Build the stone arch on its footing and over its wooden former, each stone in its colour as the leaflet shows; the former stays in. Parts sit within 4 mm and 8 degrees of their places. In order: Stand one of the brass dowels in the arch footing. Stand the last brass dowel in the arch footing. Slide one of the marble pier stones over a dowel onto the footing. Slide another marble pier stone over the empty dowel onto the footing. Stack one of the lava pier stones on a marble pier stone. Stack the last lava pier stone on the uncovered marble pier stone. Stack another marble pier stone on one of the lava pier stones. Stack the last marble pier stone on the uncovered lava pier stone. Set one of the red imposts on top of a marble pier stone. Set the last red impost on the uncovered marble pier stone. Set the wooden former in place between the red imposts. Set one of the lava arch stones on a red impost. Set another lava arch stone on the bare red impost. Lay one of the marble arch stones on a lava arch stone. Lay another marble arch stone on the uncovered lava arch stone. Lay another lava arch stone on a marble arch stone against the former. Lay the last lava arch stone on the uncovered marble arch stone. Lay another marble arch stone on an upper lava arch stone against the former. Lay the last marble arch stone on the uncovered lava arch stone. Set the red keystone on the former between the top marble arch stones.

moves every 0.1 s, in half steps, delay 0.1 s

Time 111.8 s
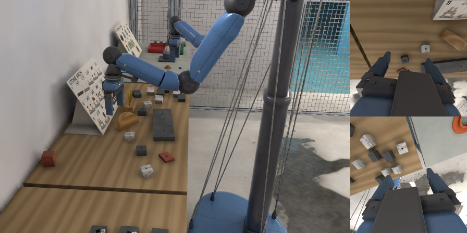C526 R503657778500600500527500596094e554618720 L440657579500600500527500596094e516623578

hold
R500496497501502504500
R497488494504502510500
R496480487507504516500
R493470482511508523500
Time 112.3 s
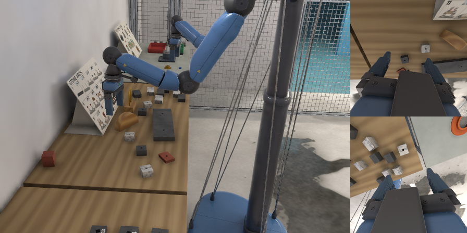C526 R502655777495600502528499596094e555619719 L440657579500600500527500596094e516623578

R490462476514510528500 L501498499
R490458476516510530500
R491458475516510532500
R489456475516510532500
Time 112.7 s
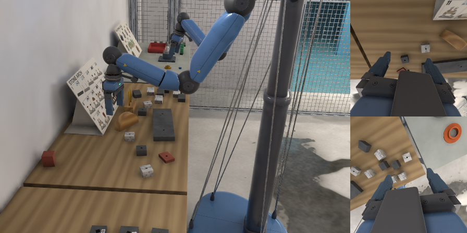C526 R500646772475596514536495593094e562625711 L440656579500600500527500596094e516623578

R489456475516510532500
R489456475516510532500
R491456475516510532500
R491454475517510534500
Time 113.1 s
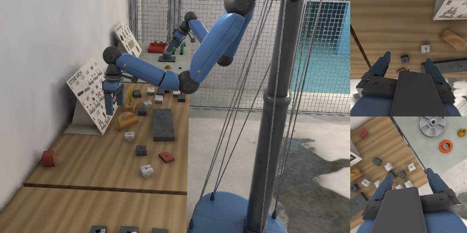C526 R498637767454584528544494589094e570630702 L440656579500600500527500596094e516623578

R491452475517510534500
R491452475516510532500
R493454476516510532500
R493454476517510534500
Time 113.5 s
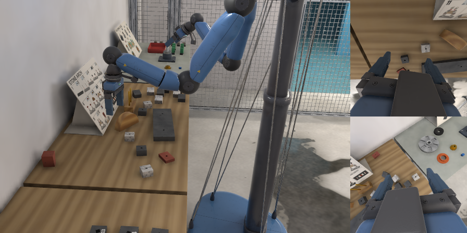C526 R496626761437566542553496585094e578633691 L440656579500600500527500596094e516623578

R493454476517508531500
R494456477516508530500
R496464482511508525500
R497474486509506517500
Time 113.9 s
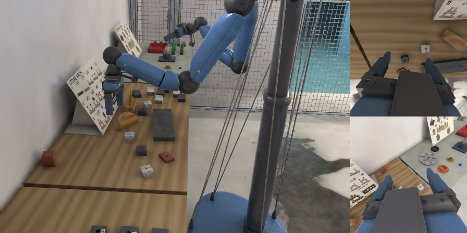C526 R494616756428544554559499581094e587634682 L440656579500600500527500596094e516623578

R499484493506502511500
hold
hold
hold
